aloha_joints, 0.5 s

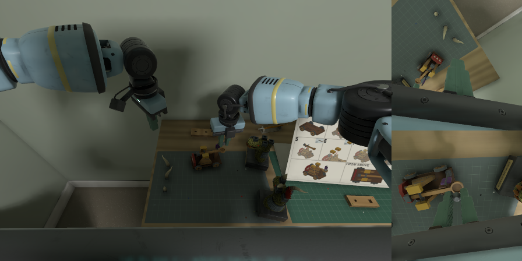R joints 94 18 -110 73 -86 68 44, 518 -113 113, 0 1 -100, 19 -98 -1, 14. L joints 110 28 -106 94 101 -80 -165, 464 126 265, 0 1 -100, 75 66 0, 0. Torso joints 519. Base. Camera 88 -1 643, 68 0 -73, -1 -100 0
[1.918, 0.488, -1.846, 1.646, 1.760, -1.402, -2.882, 0.00, 1.633, 0.318, -1.926, 1.268, -1.506, 1.194, 0.759, 0.13, 0.519, 0.000, 0.000, 0.000]

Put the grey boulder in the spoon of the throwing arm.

[1.918, 0.488, -1.846, 1.646, 1.760, -1.402, -2.883, 0.00, 1.613, 0.314, -1.934, 1.261, -1.520, 1.175, 0.763, 0.10, 0.519, 0.000, 0.000, 0.000]
